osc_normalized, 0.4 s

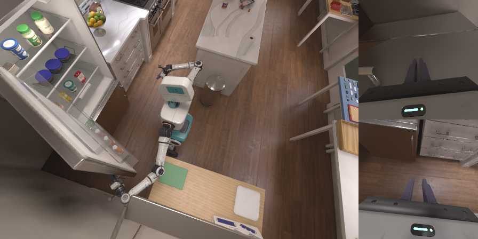R 411 -431 219, 53 0 -85, 0 -100 0, 26. L 350 662 459, 85 -50 -14, 15 -2 99, 10. Base. Camera -94 594 1704, 6 -38 -92, -94 -33 8

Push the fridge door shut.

[0.000, 0.000, 0.000, 0.000, 0.000, 0.000, 0.59, -0.003, -0.371, 0.002, 0.062, 0.076, -0.129, 0.84, -0.001, 0.001, 0.001]
